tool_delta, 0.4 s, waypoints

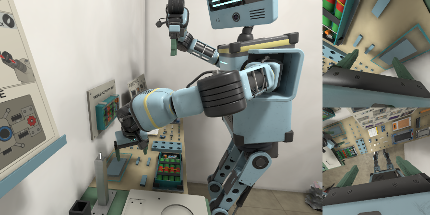R 63 12 921, 0 100 0, 14 0 99, 110. L -105 405 626, -4 95 30, -93 7 -36, 98. Base. Camera 458, 1 31 95, 100 -3 0

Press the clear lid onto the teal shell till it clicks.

R500500500500500500500 L497559514512488554500 B500500500
